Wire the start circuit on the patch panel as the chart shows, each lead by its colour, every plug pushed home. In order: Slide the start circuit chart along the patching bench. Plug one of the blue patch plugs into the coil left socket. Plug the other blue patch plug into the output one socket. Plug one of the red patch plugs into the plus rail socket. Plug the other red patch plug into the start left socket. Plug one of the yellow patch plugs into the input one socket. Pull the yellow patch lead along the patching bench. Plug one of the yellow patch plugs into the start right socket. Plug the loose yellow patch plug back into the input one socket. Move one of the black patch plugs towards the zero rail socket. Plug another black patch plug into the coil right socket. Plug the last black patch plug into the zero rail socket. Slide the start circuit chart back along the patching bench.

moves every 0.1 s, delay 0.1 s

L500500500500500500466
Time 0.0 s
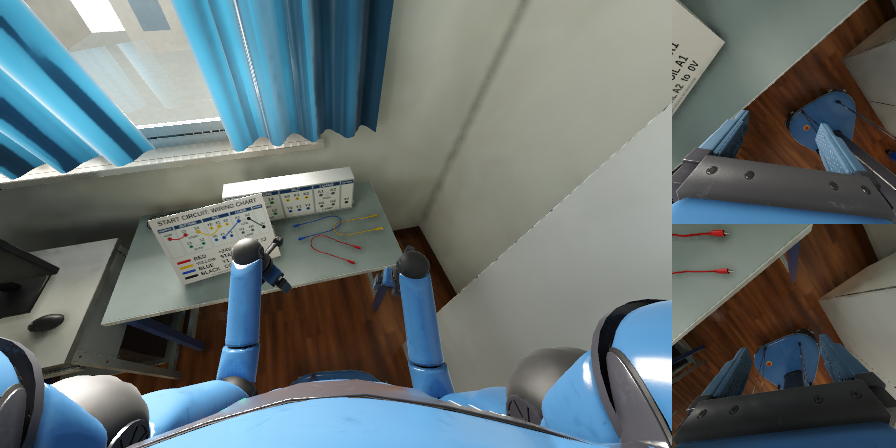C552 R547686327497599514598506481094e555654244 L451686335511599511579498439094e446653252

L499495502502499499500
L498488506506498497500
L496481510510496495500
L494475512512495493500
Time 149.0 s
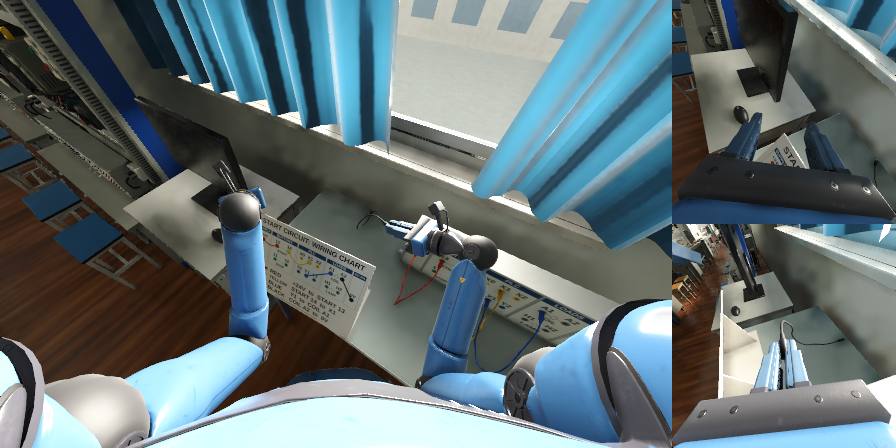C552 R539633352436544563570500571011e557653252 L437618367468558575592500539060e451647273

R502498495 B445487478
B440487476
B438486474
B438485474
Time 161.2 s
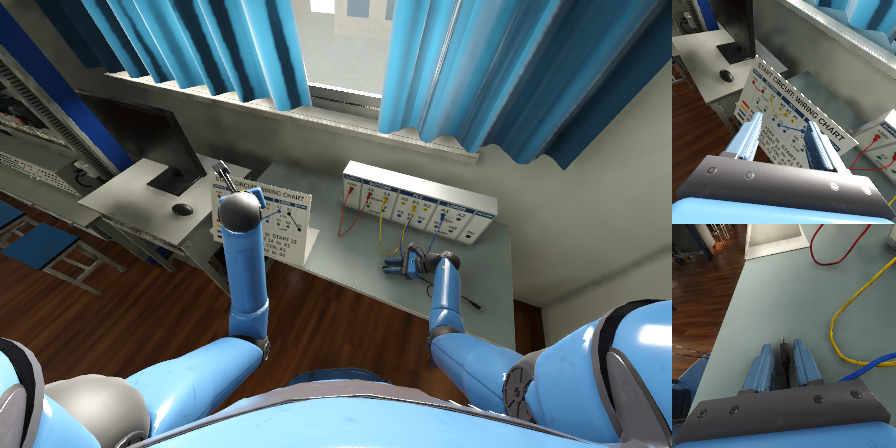C552 R549708359421557522527500596030e566648277 L436617368468557575592500539060e450647276

hold
hold
hold
hold
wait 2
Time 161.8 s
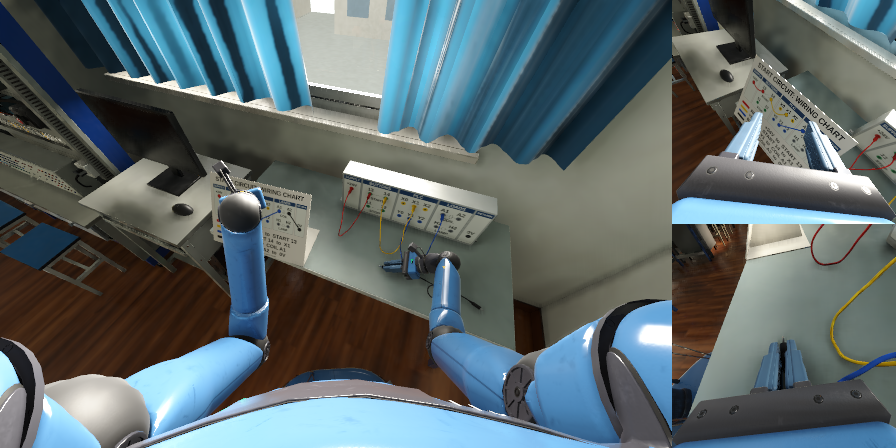C552 R549708359421557522527500596010e566648277 L436617368468557575592500539060e450647276

R502492499
R505482499500502500500
R509475497499504501500
R511473495498507501500
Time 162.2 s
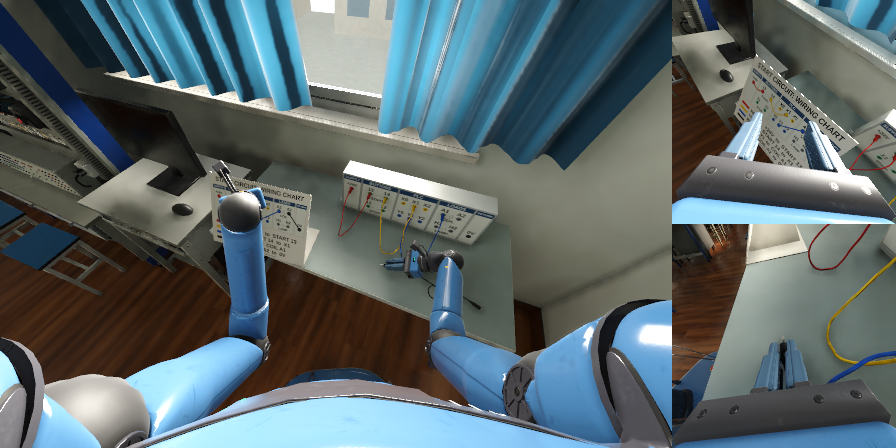C552 R551703359422557524529500596010e566649275 L436617368468557575592500539060e450647276

R513473494497512502500
R515475494496515503500
R516478496496516504500
R518481499496517504500
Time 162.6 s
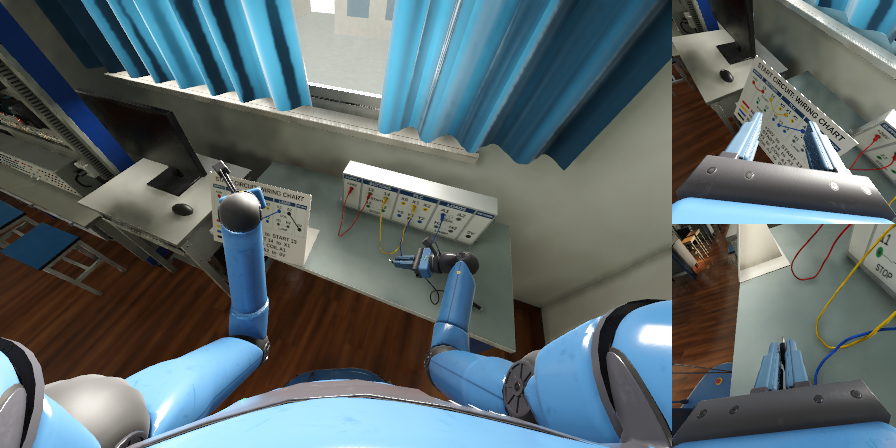C552 R558691357426556537549507587010e563652265 L436617368468557575592500539060e450647276

R519483500496518504500
R519484501496518504500
R520485503496518504500
R521486504497518504500
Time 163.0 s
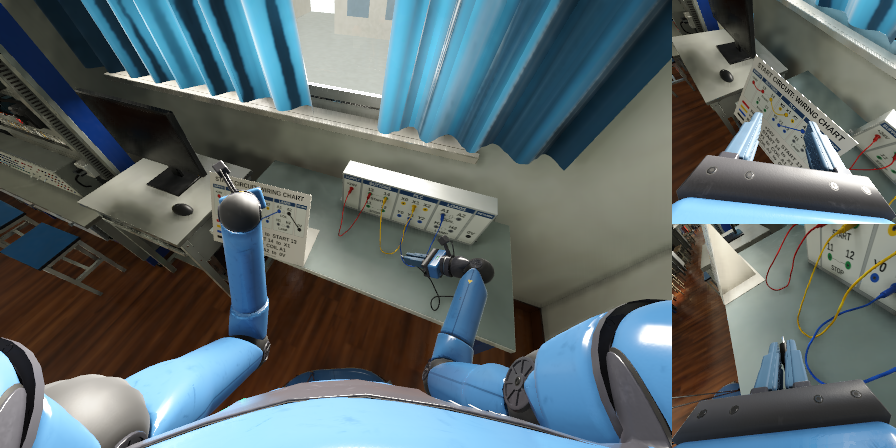C552 R567683357435555553570516569010e561653259 L436617368468557575592500539060e450647276

R521487504497518504500
R522489505497518504500
R523490507497518505500
R524490508498518505500
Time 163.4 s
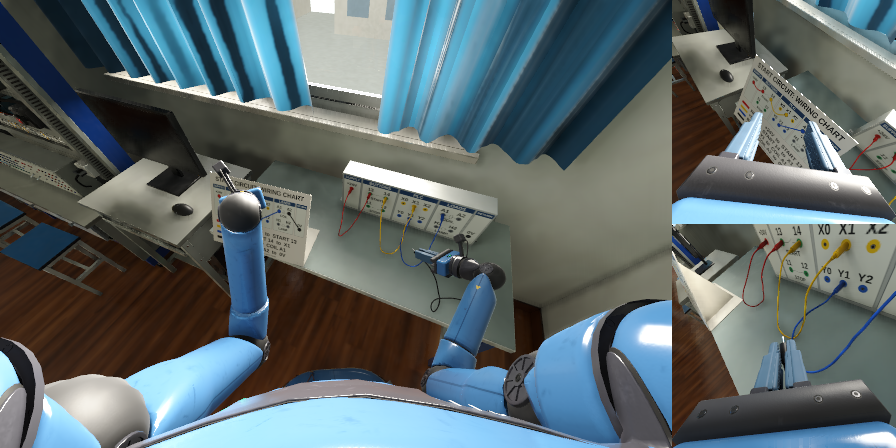C552 R575679359446554565583523550010e560653257 L436617368468557575592500539060e450647276

R524491508498518505500
R524492509498518505500
R525493510498518505500
R526494511499518505500
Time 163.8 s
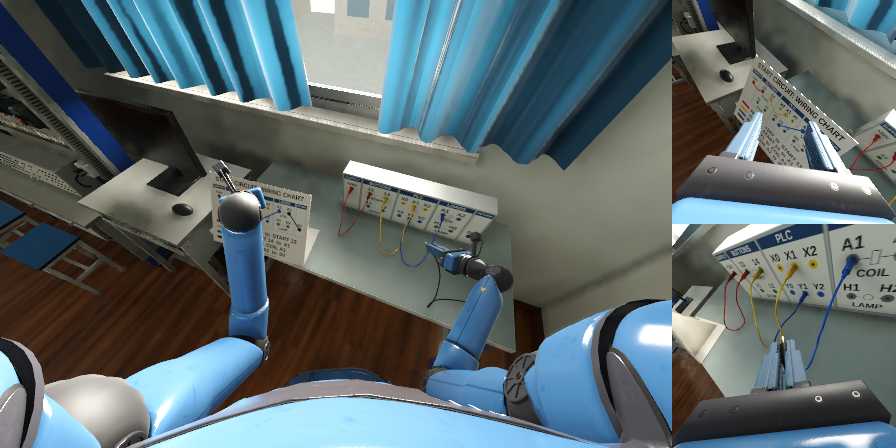C552 R586675363461553576592531525010e560653256 L436617368468557575592500539060e450647276

R527495512499518505500
R527497513499518505500
R527498514500518506500
R528499515500519506500
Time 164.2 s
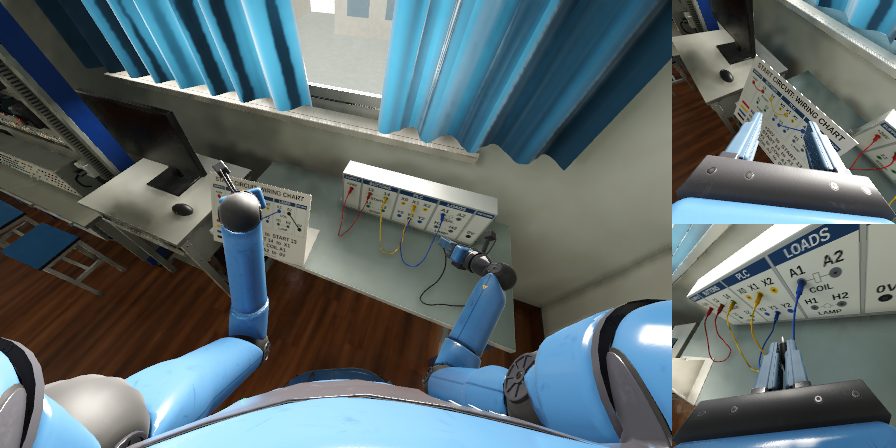C552 R599673369481551584591541496010e562653258 L436617368468557575592500539060e450647276

R529501517500518505500
R529502519500517505500
R527503520501515504500
R523504521501512503500
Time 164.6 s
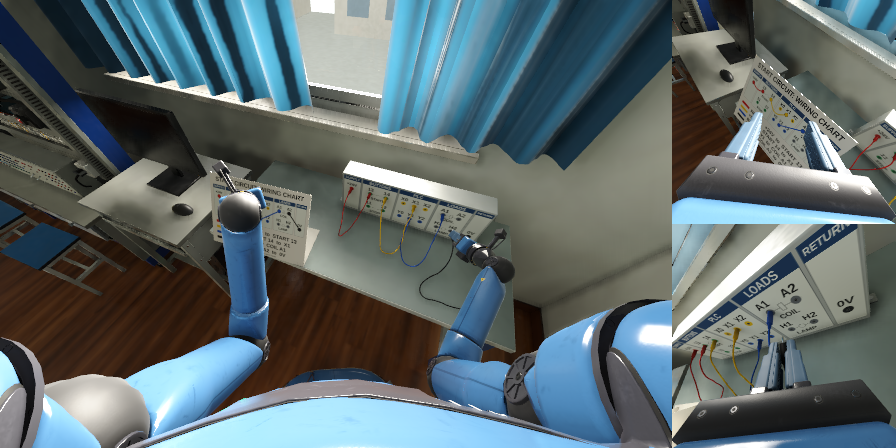C552 R611674376497550586585547476010e564652261 L436617368468557575592500539060e450647276

R517504519500508502500
R512503516500505501500
R507502511
R503501507
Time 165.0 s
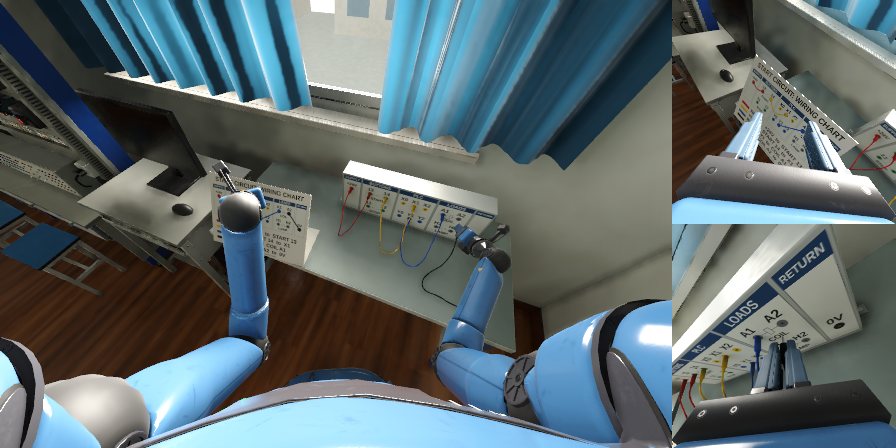C552 R617676384505550587580550467010e568650268 L436617368468557575592500539060e450647276

R501500503500500500500
hold
R500499500
R500499500
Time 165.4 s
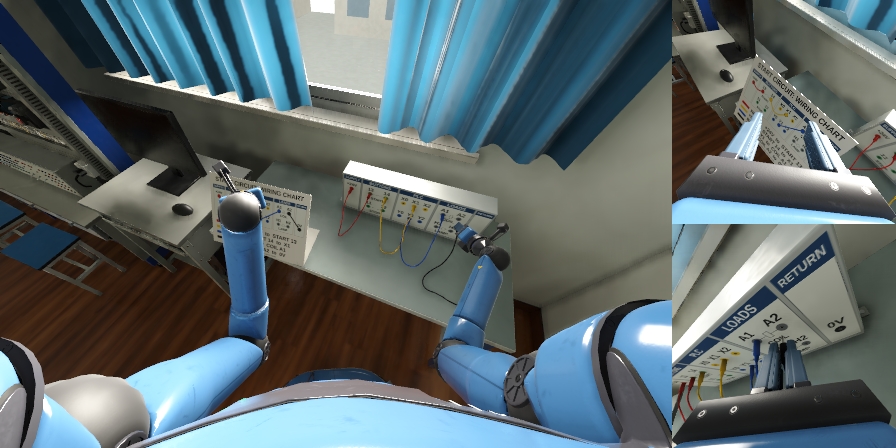C552 R618676386505550587580550467010e569650269 L436617368468557575592500539060e450647276

hold
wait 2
R501500503
R503500507499500501500
R504500508
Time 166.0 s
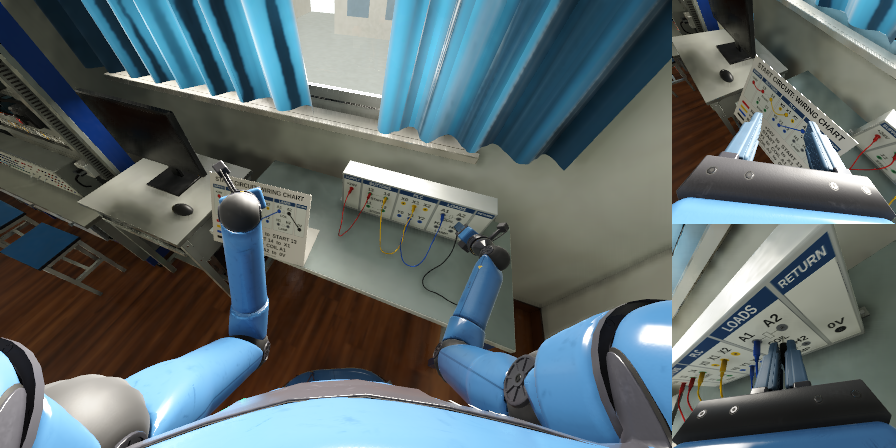C552 R618676386505550587580550467010e570650270 L436617368468557575592500539060e450647276

R503500508
R502500507
R503499506
R503499506
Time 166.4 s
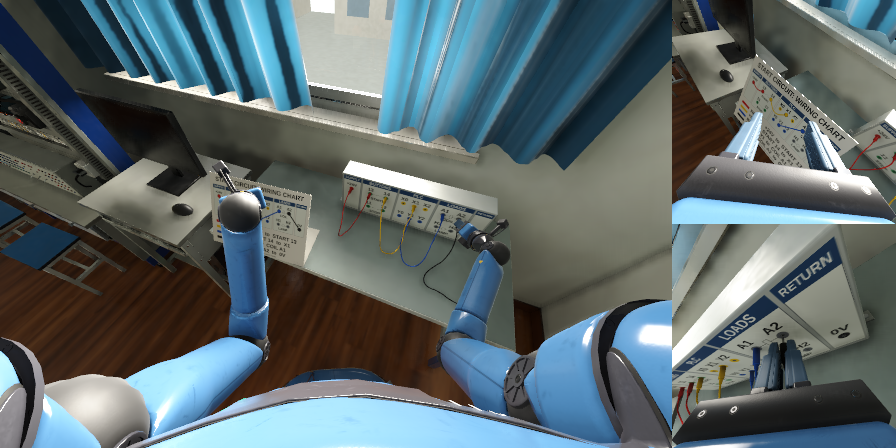C552 R619676390504550586580550467010e572648273 L436617368468557575592500539060e450647276

R503499507
R503499508
R504499509
R504499510
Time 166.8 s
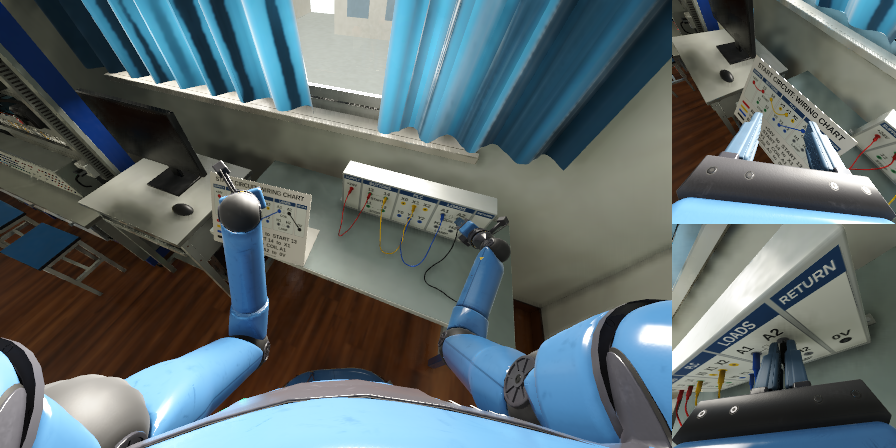C552 R621676392504551586580550467010e573647276 L436617368468557575592500539060e450647276

R505500511
R504500510
R503499507
R501499503
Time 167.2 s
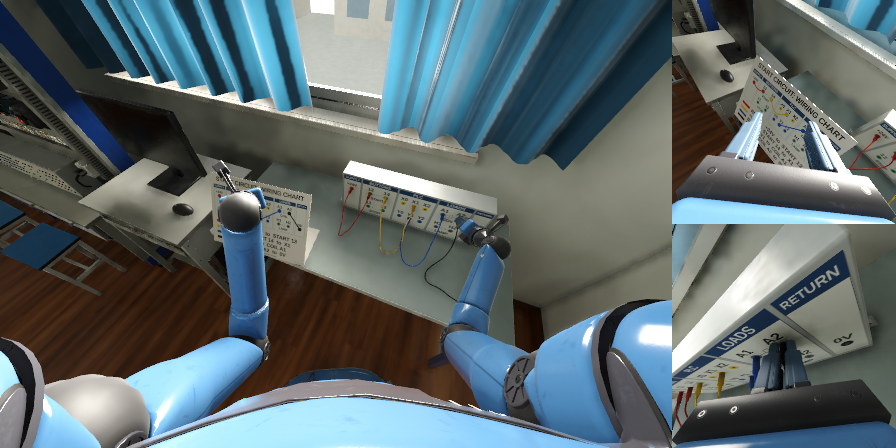C551 R621676394504551586580550467010e575647278 L436617368468557576592500539060e451647277

R499499499
R499499498
hold
R499499499
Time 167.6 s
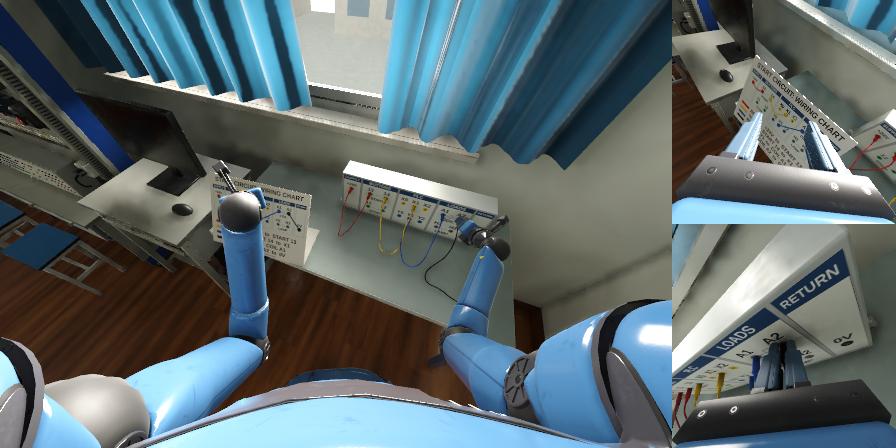C552 R621676392504551586580550466010e573647275 L436617368468557575592500539060e450647275

hold
R499499499500500500520
hold
hold
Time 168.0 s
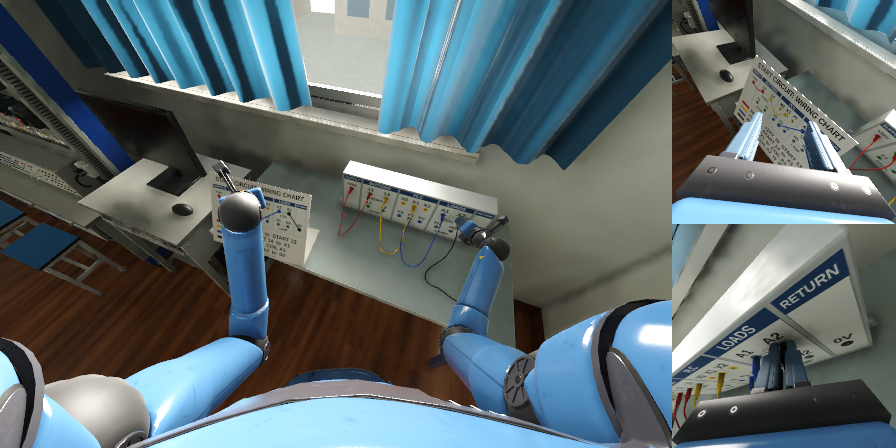C552 R621676393505551586580550466010e573647276 L436617368468557575592500539060e450647276

hold
hold
hold
R500499498
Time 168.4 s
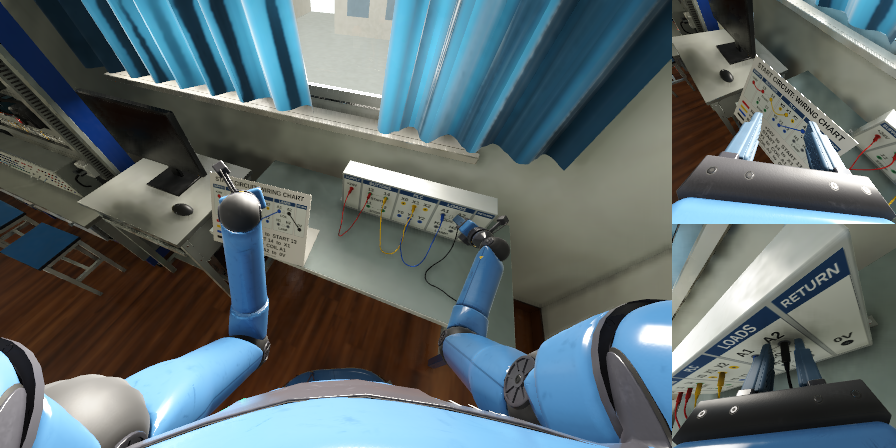C552 R621676393505551586580550466030e573647276 L436617368468557575592500539060e450647276

R500496492
R499493485500500500530
R497490478501500500500
R494490474503500500500
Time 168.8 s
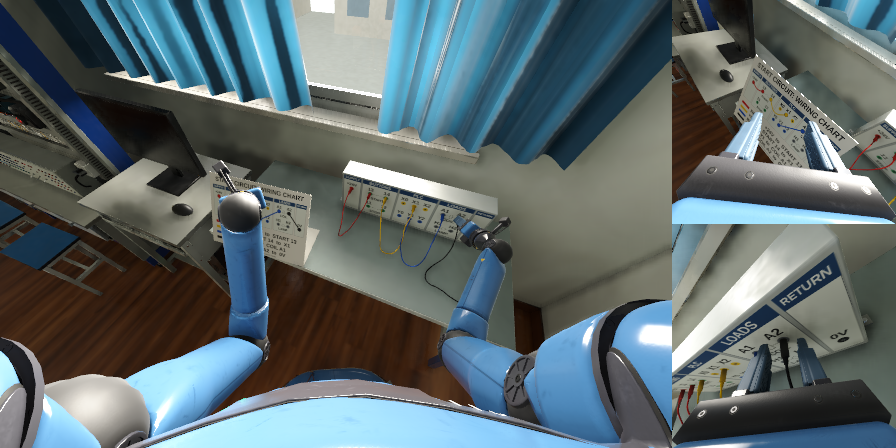C552 R621674389505551586580550466044e572648273 L436617368468557575592500539060e450647276

R492494473506502500500
R489500474508504500500
R487508474511506500500
R486514473514509500500
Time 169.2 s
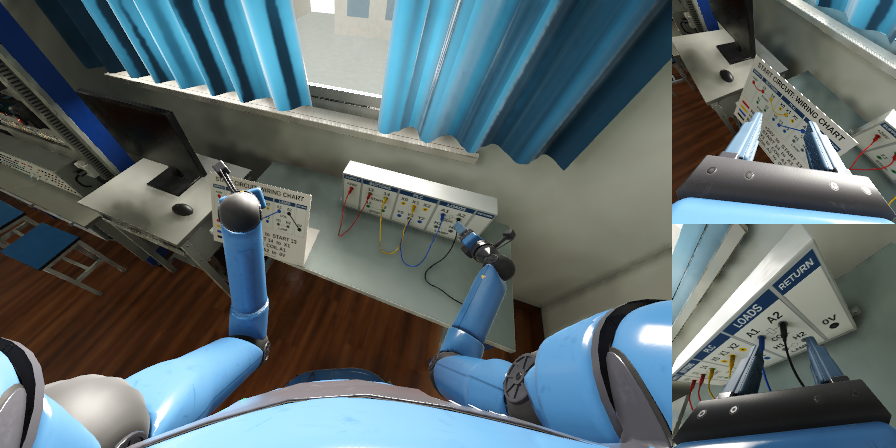C552 R617672378507544590579552468060e564652262 L436617368468557575592500539060e450647276

R486519472513512499500
R487523470511514499500
R490525469509515498500
R493525470506516497500
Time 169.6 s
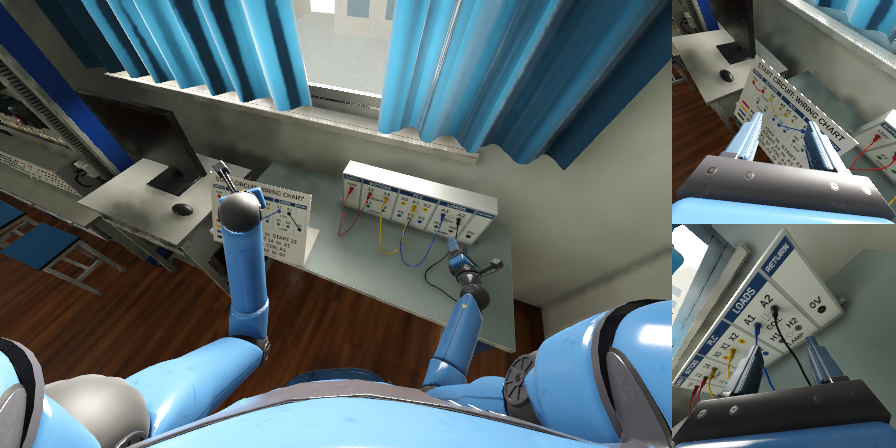C552 R611680365523527594574558465060e552654245 L436617368468557575592500539060e450647276

R496520478502513498500
R499511487501509499500
R500506491502507499500
R499508491500507500500
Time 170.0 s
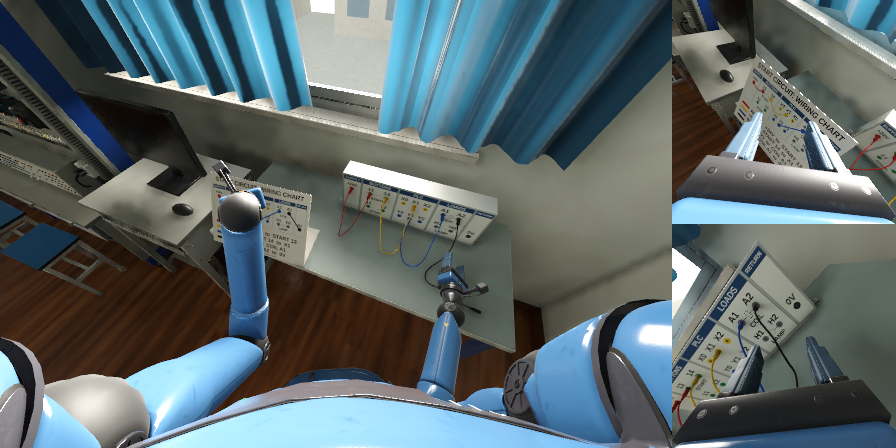C552 R609688355542521589568558455060e548653237 L436617368468557575592500539060e450647276

R500509490499506500500
R500507488499508500500
R501509483498513500500
R501511478497517501500
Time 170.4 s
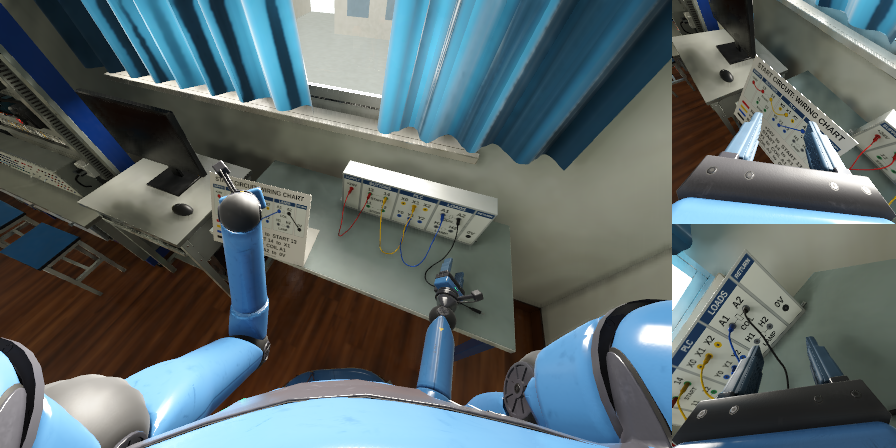C552 R609691351551520583563558448060e547652234 L436617368468557575592500539060e450647276

R502509477495518502500
R502506479494518502500
R503505480493517502500
R503502482493517502500
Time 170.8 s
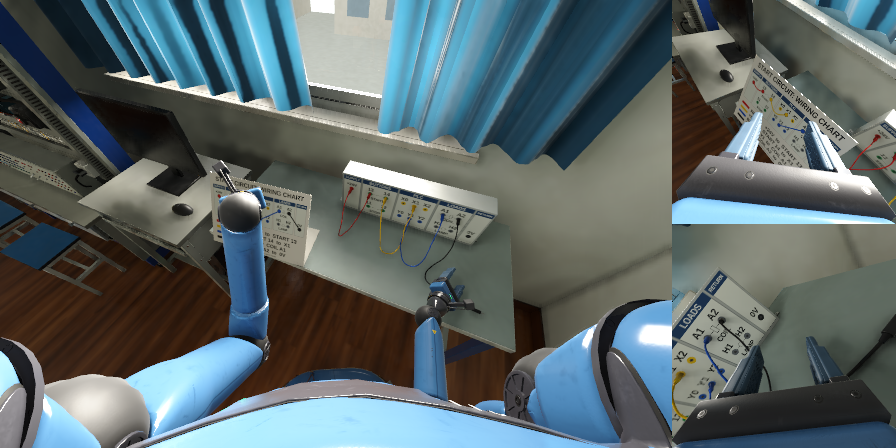C552 R610695341570527566545554429060e550652230 L436617368468557575592500539060e450647276

R504500484492517502500
R504499486491516502500
R504498488491515503500
R504497489491515504500
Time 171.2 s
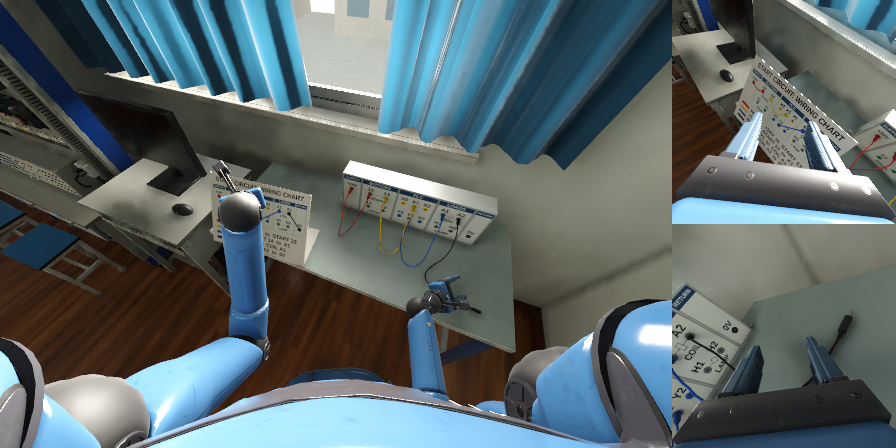C552 R611696334583536543524546414060e552652233 L436617368468557575592500539060e450647276

R505496490490516504500
R505495491490516504500
R504495492490515505500
R504495492490515505500
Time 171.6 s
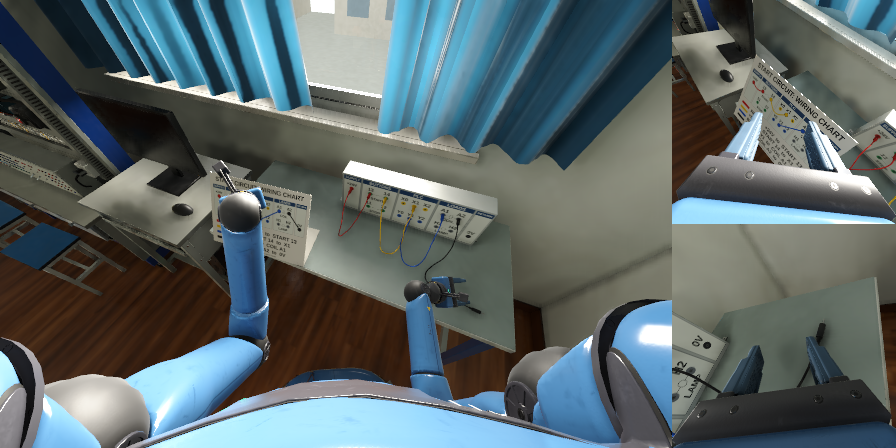C552 R613695329587546517501533406060e554653241 L436617368468557575592500539060e450647276

R504494491490515505500
R503493492490514506500
R503494492490514506500
R504495493491514506500
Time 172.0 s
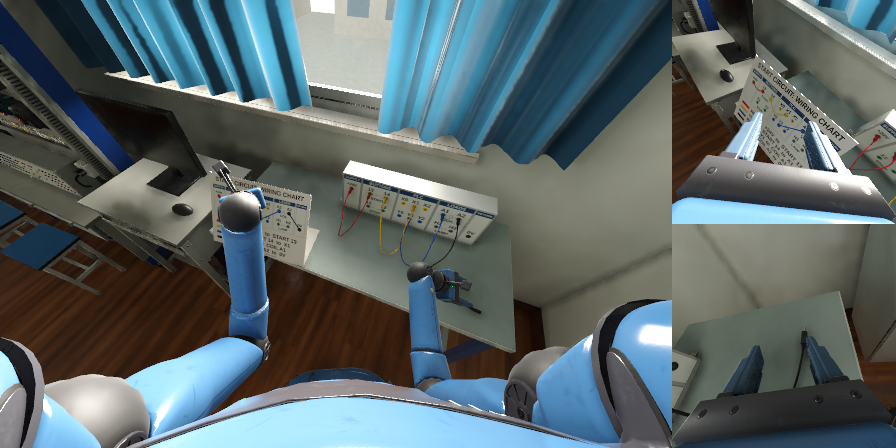C552 R615692325583554487475515404060e555653255 L436617368468557575592500539060e450647276

R504498494492512505500
R505502495493509504500
R507506495495506503500
R507507495497503502500
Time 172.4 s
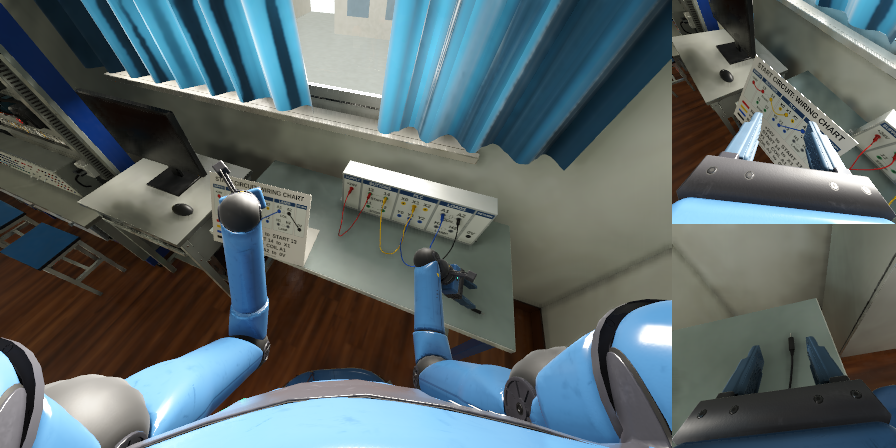C552 R617692322575557468459502409060e557652264 L436617368468557575592500539060e450647276

R505507497499501501500
R504505499
R502502499
hold
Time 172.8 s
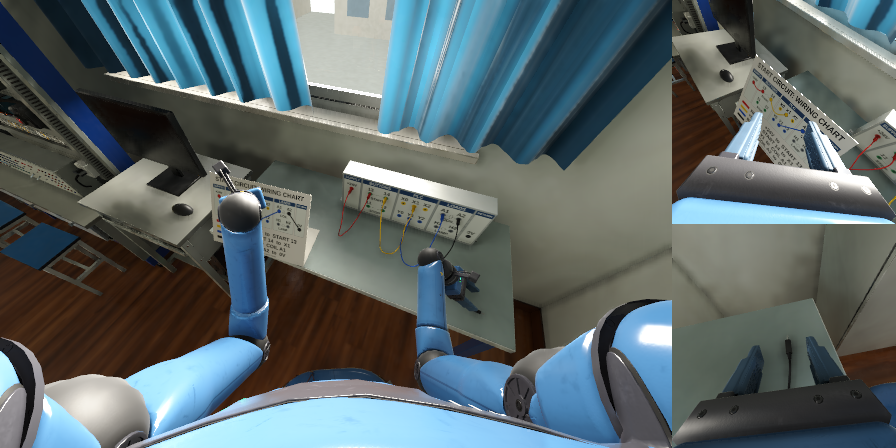C552 R619695321574557465458500409060e558652264 L436617368468557575592500539060e450647276

hold
hold
hold
R505508497500501500470
R511516494500502500500
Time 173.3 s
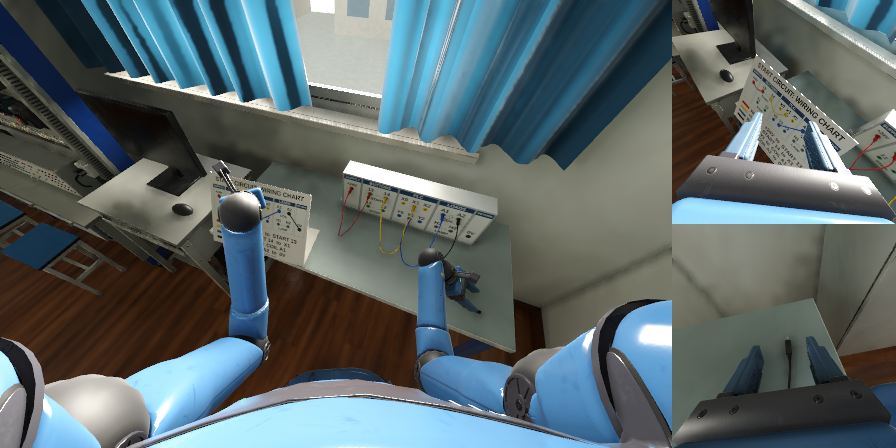C552 R619695321574557465458500409060e558652264 L436617368468557575592500539060e450647276

R514521492500502500500
R513522492500502500500
R510519493
R506514495
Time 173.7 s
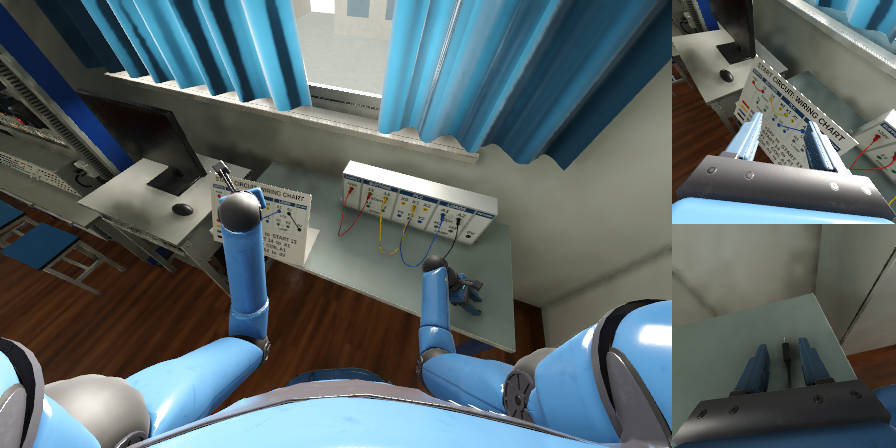C552 R625705318573557462454500411035e559652265 L436617368468557575592500539060e450647276

R503509498
R502505499
hold
hold
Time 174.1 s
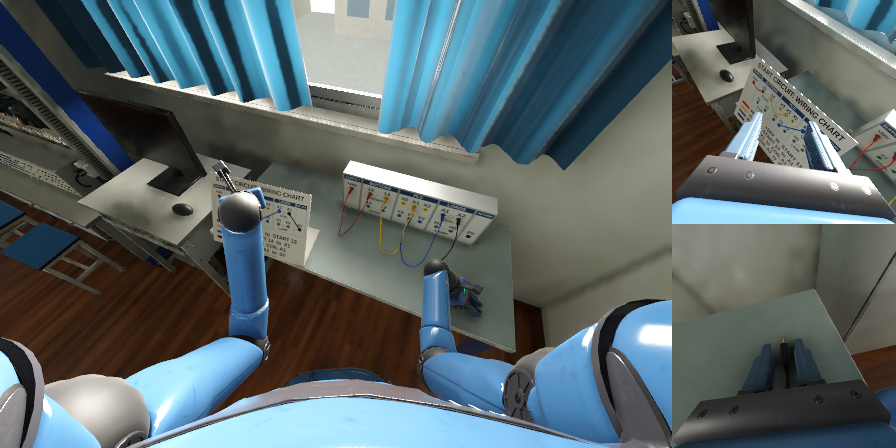C552 R627708317573557463455500411030e560652266 L436617368468557575592500539060e450647276

R500502499500501500500
R500502499500501500470
hold
hold
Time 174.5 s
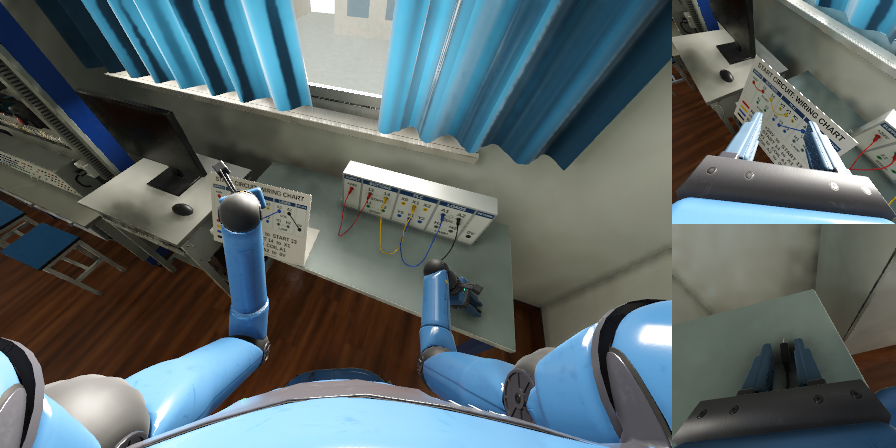C552 R626708317573557462454500411030e560652266 L436617368468557575592500539060e450647276

hold
hold
hold
hold
hold
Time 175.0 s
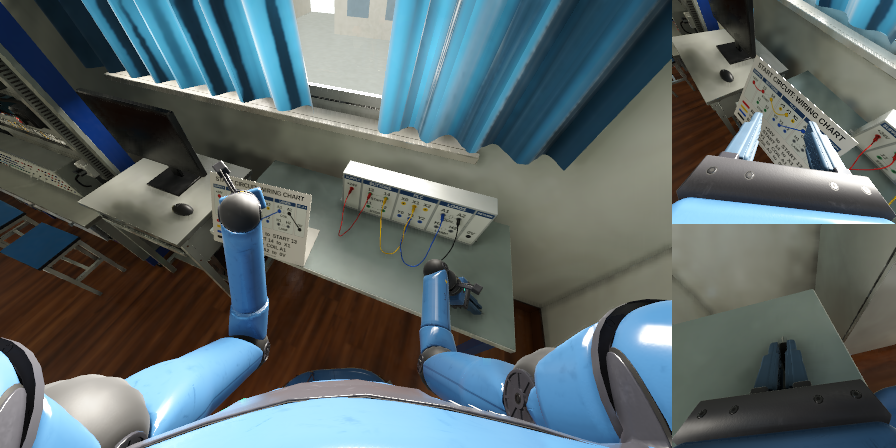C552 R626708317573557462454500411010e560652266 L436617368468557575592500539060e451647276

R499493501501499500500
R497485502
R496481503502497498500
R496483503503495495500
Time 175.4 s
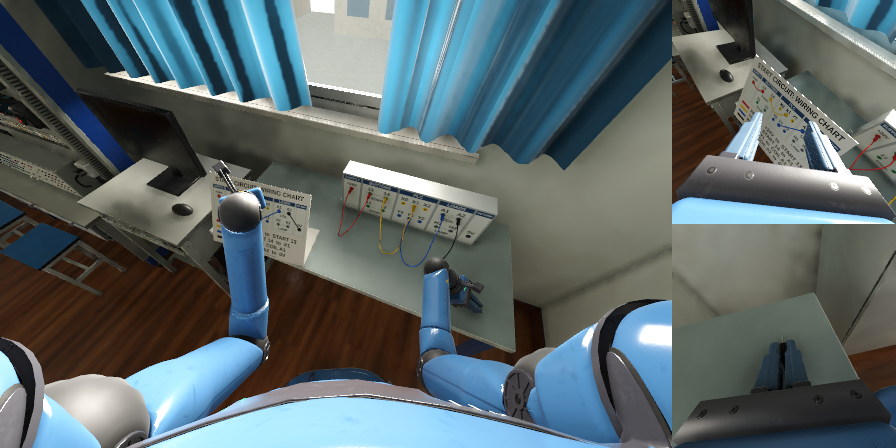C552 R625704317574557464455501411010e559652264 L436617368468557575592500539060e450647276

R498487503504492492500
R499492503505489491500
R501495505506487490500
R502496506506486490500
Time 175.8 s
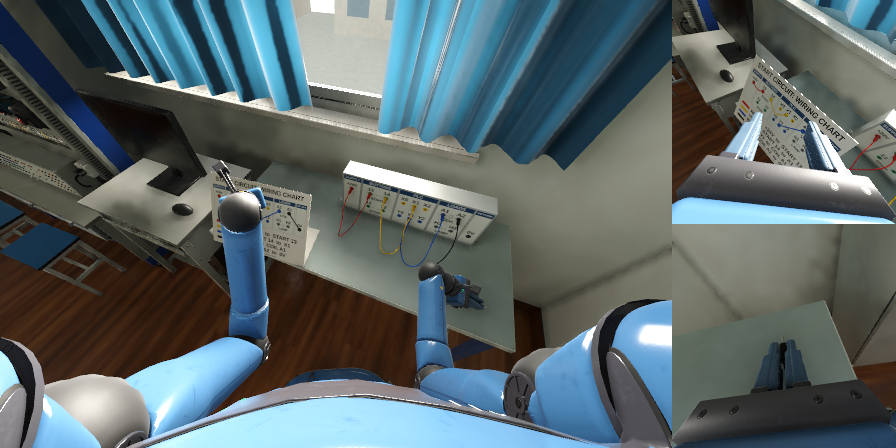C552 R625699319584550478469512406010e557653257 L436617368468557575592500539060e450647276

R501496507506485490500
R501497508506485491500
R501497509506485491500
R501496510505484491500
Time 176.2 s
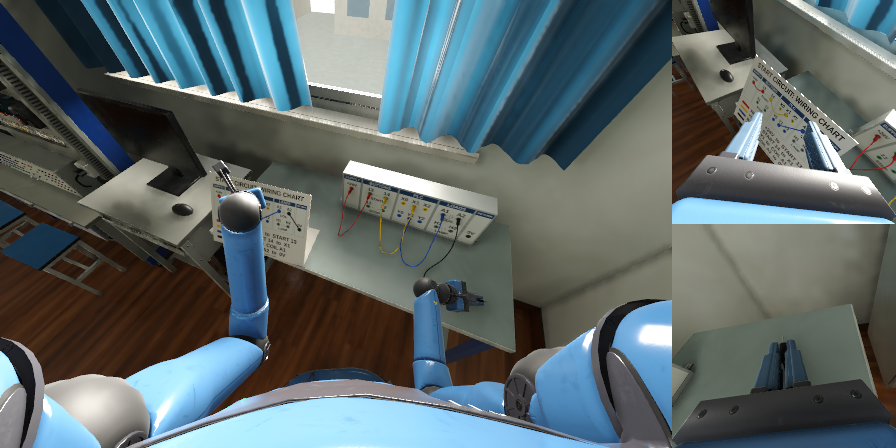C552 R625697323593537505495525403010e554654245 L436617368468557575592500539060e450647276

R501497511505484492500
R501497512505484493500
R501496514505483494500
R501496515505482495500
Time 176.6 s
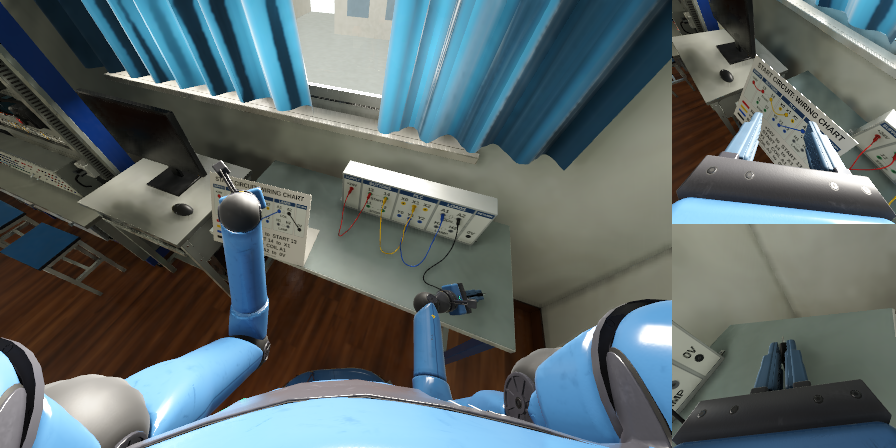C552 R626696327592527527519530407010e552653240 L436617368468557575592500539060e450647276

R501496518504482496500
R501497519503482496500
R501497521503482497500
R501498522502482499500
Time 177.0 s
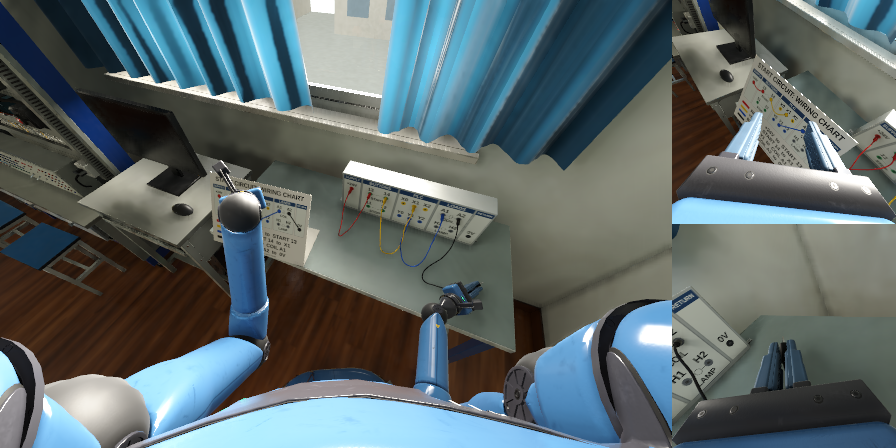C552 R626695336583519553545533417010e550653237 L436617368468557575592500539060e450647276

R501499523500482500500
R501499524498482501500
R502499525497482502500
R502499525496482502500
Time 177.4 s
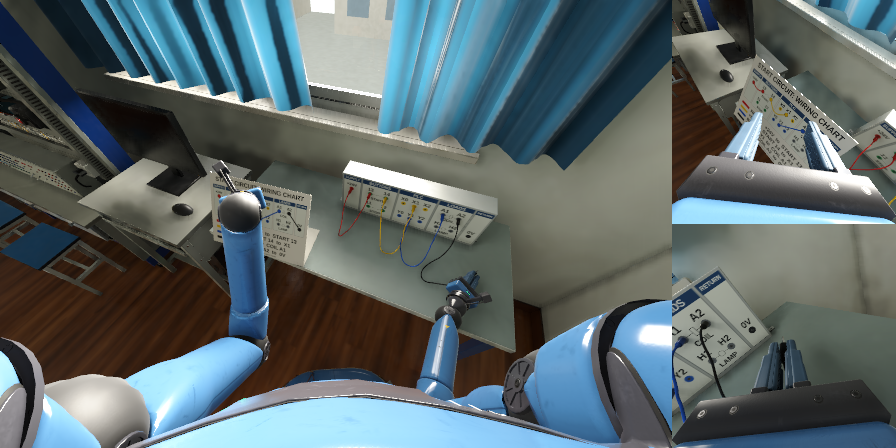C552 R627694348563521575568533434010e550653241 L436617368468557575592500539060e450647276

R502500524494484503500
R503502522493486503500
R504502522492486503500
R504501524491486504500
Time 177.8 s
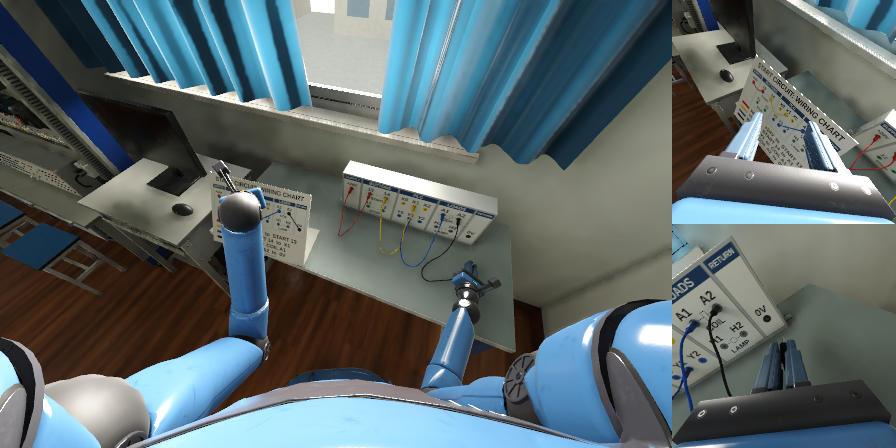C552 R628695357546529584579531446010e553654246 L436617368468557575592500539060e450647276

R504501526489486504500
R506502526488487504500
R507502525488489504500
R508501524489491503500
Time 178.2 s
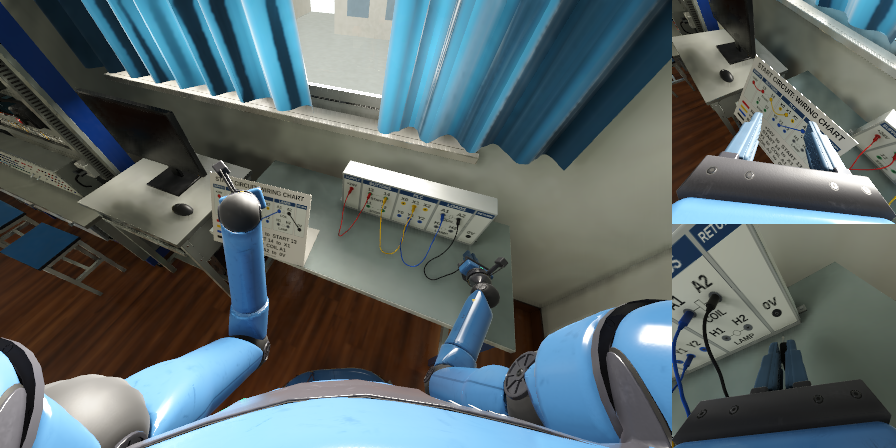C552 R630696368526545585587528459011e562653257 L436617368468557575592500539060e450647276

R507500521492494502500
R506500518495497501500
R505499513
R503499509
